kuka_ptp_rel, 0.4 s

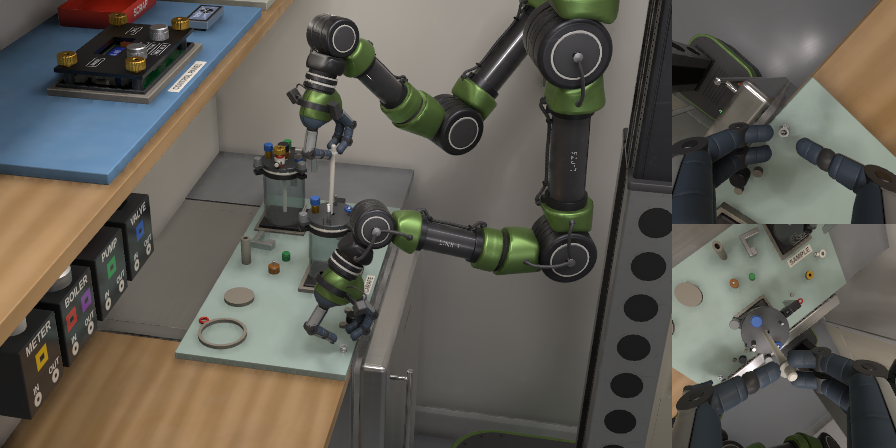R joints -37 36 101 11 -114 164, 485 99 297, -16 -23 -96, -48 -83 28, 7, tips 0 -12 128, 12 12 129, -12 13 129. L joints 15 -11 117 -12 -72 -159, 415 333 44, -6 -4 -100, 81 58 -8, 22, tips 0 20 130, 12 -19 131, -12 -19 131. Torso joints 700. Base. Camera 124 1795 1117, 18 -85 -49, -98 -21 0

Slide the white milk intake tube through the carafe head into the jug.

R: PTP_REL {A1 -0.04, A2 0.35, A3 0.64, A4 0.03, A5 -0.88, A6 0.20}
R: GRIP(0.0)
R: SET_middle({middle_x 0.0, middle_y 0.4, middle_z 1.2})
L: PTP_REL {A1 -0.03, A2 -0.25, A3 0.36, A4 -0.02, A5 -0.01, A6 0.02}
L: GRIP(22.3)
